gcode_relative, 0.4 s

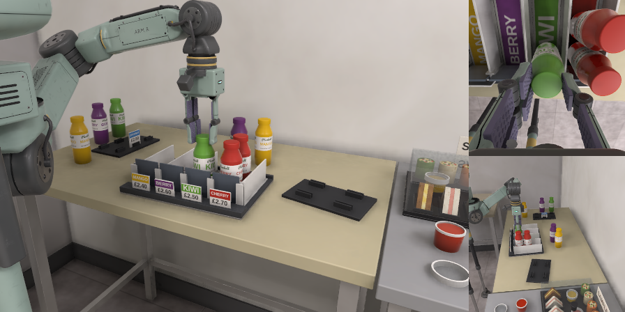R 553 -187 1003, 0 -1 -100, 4 -100 1, 34. Base. Camera -127 -595 1241, 85 41 -34, 44 -90 1

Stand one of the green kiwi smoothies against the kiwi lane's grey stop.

G91 G1 X0.0 Y-0.1 Z-5.2 A0.2 B-0.1 C0.0 S28.6
